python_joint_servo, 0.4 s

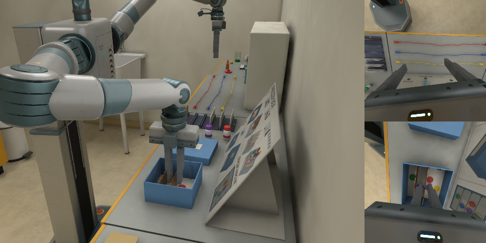R joints 107 76 -117 128 -94 79 -28, 435 -411 44, 0 0 -100, 98 -18 0, 18. L joints -33 128 30 99 120 -77 26, 561 447 242, 0 0 -100, 0 100 0, 128. Torso joints 733. Base. Camera 520 -1123 539, -8 91 -40, 100 8 -1
right.servo_j([1.864, 1.325, -2.048, 2.235, -1.637, 1.377, -0.493])
right.gripper.move(0.018)
left.servo_j([-0.582, 2.238, 0.518, 1.726, 2.095, -1.337, 0.452])
left.gripper.move(0.128)
torso.move(0.733)
base.move(0.000, 0.000, 0.000)

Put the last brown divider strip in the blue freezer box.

right.servo_j([1.975, 1.329, -2.053, 2.246, -1.554, 1.444, -0.500])
left.servo_j([-0.579, 2.238, 0.519, 1.725, 2.096, -1.340, 0.451])
torso.move(0.731)
